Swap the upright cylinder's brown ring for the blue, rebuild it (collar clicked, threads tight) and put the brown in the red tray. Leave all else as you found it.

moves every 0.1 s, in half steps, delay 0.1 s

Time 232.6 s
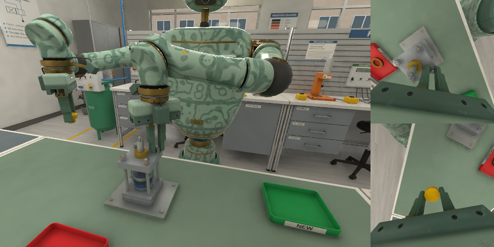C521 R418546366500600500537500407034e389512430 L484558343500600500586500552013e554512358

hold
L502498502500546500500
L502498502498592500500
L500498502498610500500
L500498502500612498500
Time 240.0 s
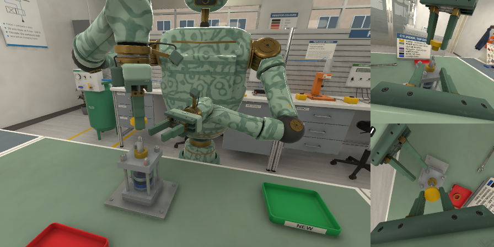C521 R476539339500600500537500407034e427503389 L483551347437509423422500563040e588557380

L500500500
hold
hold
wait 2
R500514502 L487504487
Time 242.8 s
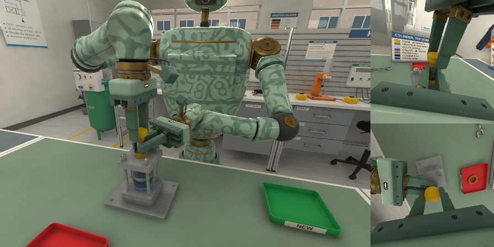C521 R475546339500600500460500408034e425502390 L473553335437509423422500563015e579553375

hold
hold
R500504500500500500510
R500504500500500500503
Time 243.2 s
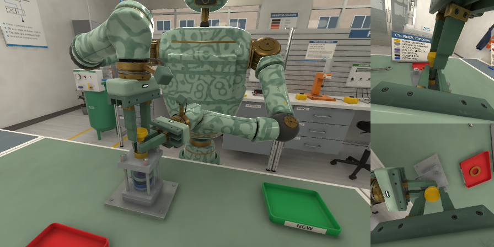C521 R475546339500600500456500410037e425502390 L473553335437509423422500563015e579553375

R498500502
R489496513
R479496521
R481498511
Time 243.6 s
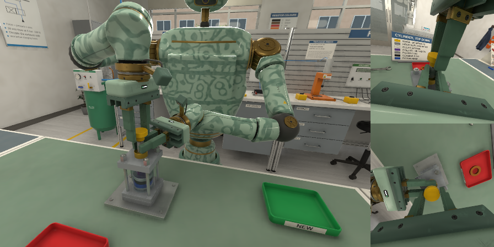C521 R474546340500600500455500410038e422502391 L474553335437509423422500563015e580553375

R494498496
R525498477
R551498469e555504471
R543498482
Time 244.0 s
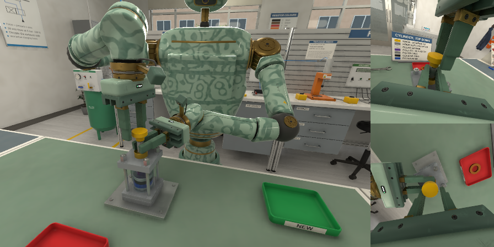C521 R475546339500600500456501410038e427502389 L473553335438509422422500563015e579553375

R516498503
R477498525
R450498533
R459500520
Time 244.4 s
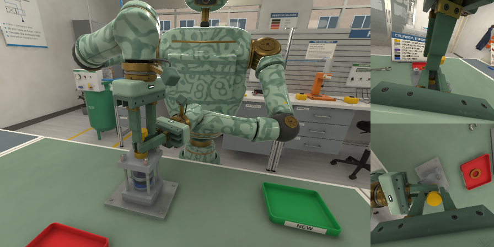C521 R475546340500600500456500410038e423502391 L473553335437508423422501563015e580553375

R486498499
R525498477
R551498469
R543500484
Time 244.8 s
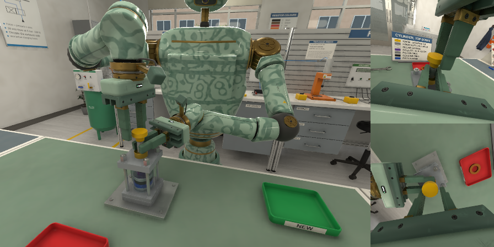C521 R476546338500600500456501410038e427502389 L473553335438509422422500563015e579553375

R516498503
R477498525
R450498533
R459500520
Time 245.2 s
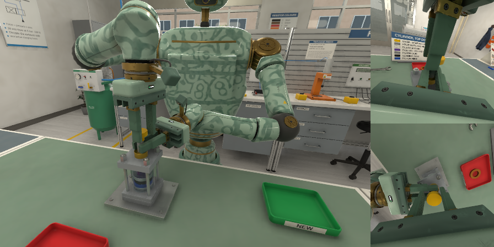C521 R475546340500600500455500410038e422502391 L473553335437508423422500563015e580553375

R486500499
R525498477
R551498469
R543498482e539504480
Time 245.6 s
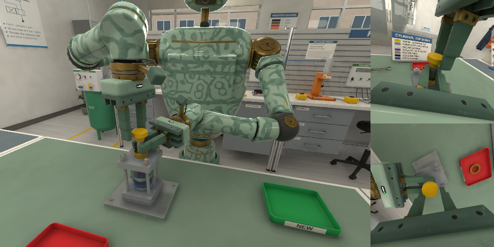C521 R476546338500600500456501410038e427502389 L473553335438509422422500563015e579553375

R516498503
R477500525
R448498533
R457498522
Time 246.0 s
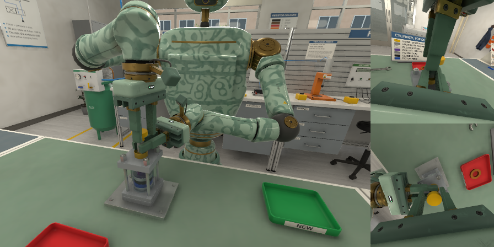C521 R476546340500600500456500410038e422502391 L473553335437509423422500563015e580553375

R486498499
R525500477
R551500469
R543500482
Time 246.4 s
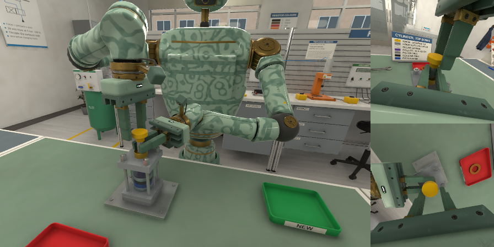C521 R476546339500600500456501410038e427502389 L473553335438509422422500563015e579553375

R516500503
R477500525
R450498533
R459498520
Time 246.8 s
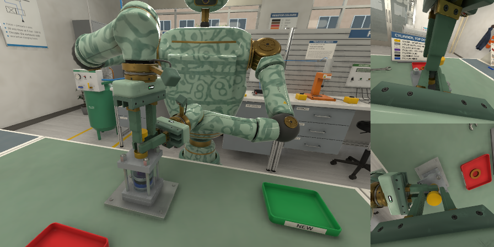C521 R475546340500600500455500410038e422502391 L473553335437508423422501563015e580553375

R486498499
R525500479
R551500469e555504471
R543500482
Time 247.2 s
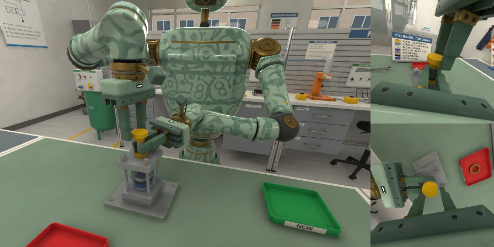C521 R476546339500600500456500410038e427502389 L474553335438509422422500563015e579553375

R516500503
R475500525
R448498533
R459498520
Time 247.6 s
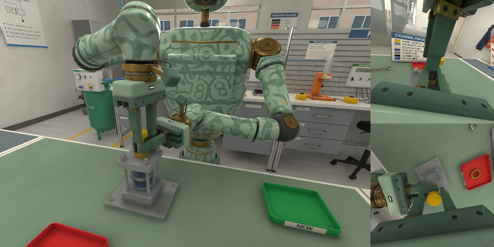C521 R475546340500600500455500410038e422503391 L473553335437509423422501563015e580553375

R486498499
R525500479
R551500469
R543500482
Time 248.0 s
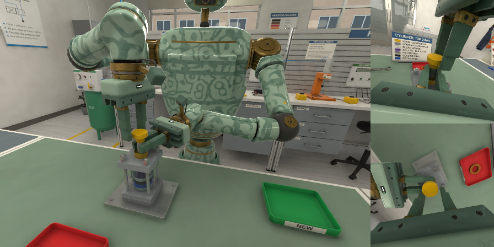C521 R476546339500600500456500410038e427502389 L473553335438509422422500563015e579553375

R516500503
R477500525
R450498533
R455500522
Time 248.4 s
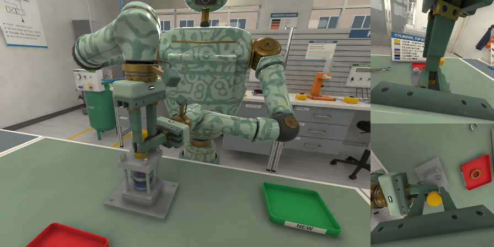C521 R476546339500600499456500410038e423502391 L473553336437509423423501563015e580553375

R482500501
R523498481
R551498469e555502471
R545498482
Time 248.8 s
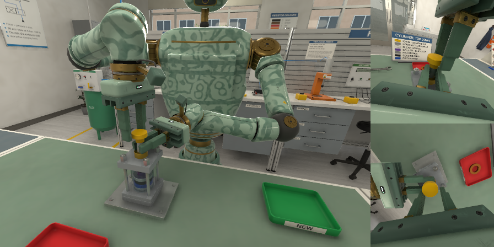C521 R475546339500600500456500410038e427502389 L474553335438509422422500563015e580553375

R518500503
R477500525
R450500533
R455500522
